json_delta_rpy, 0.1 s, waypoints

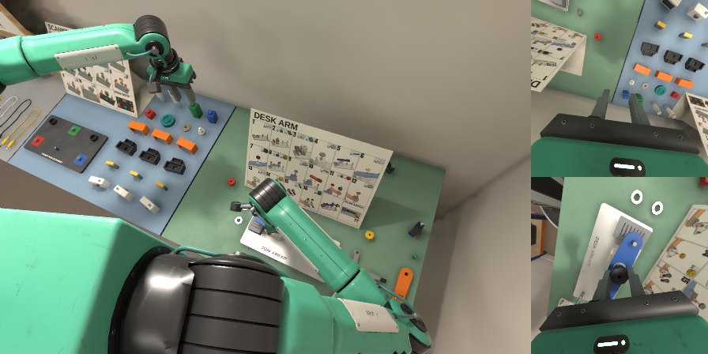R 331 -231 116, 0 0 -100, 96 27 0, 30. L 622 48 321, 0 0 -100, 19 98 0, 37. Base. Camera 89 -326 968, 41 15 -90, 11 -99 -11

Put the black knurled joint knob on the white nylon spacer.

{"right": {"position": {"x": 0.0, "y": -0.6, "z": -4.8}, "rotation": {"roll": 0.3, "pitch": 0.4, "yaw": -0.1}, "grip": 0.18}, "left": {"position": {"x": 0.0, "y": 0.5, "z": 0.0}}, "base": {"forward": -0.1, "left": 0.0, "turn_left": 0.1}}
